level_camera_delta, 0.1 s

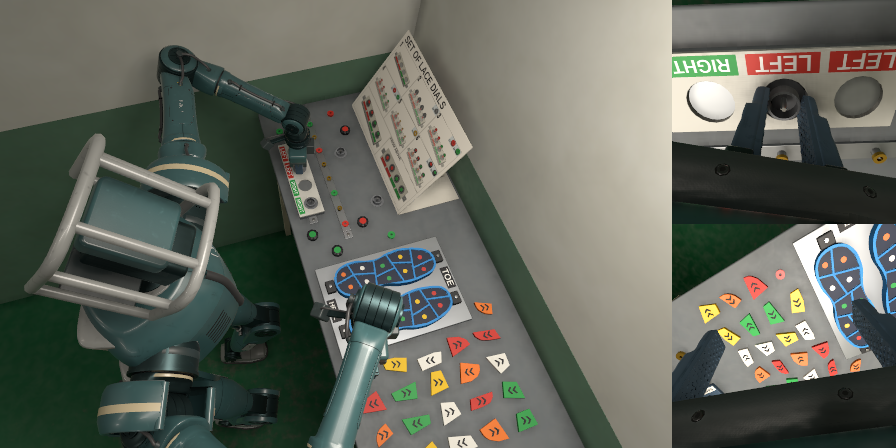R 79 848 194, 0 100 0, -4 0 100, 110. L -74 1125 768, 0 100 1, -4 -1 100, 26. Base. Camera 1156, 3 89 46, 100 -3 0

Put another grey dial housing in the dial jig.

R500500500 L500500500500500500510 B500500500
